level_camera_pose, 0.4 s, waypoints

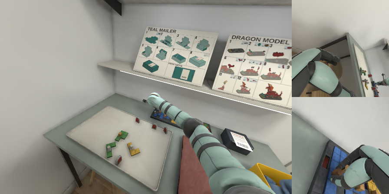R 147 488 638, 1 100 5, 63 -5 77, 5, tips 13 28 104, 13 53 105, 6 37 56. L -277 410 -209, 60 -15 78, 65 -47 -59, 81, tips 13 10 103, 18 -89 104, 3 -90 105. Base. Head -33 18. Camera 524, 6 49 87, 99 -12 0
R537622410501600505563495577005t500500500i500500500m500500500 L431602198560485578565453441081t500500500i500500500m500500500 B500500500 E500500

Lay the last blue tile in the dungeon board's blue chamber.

R537622410500600505563496578000t500505499i501495498
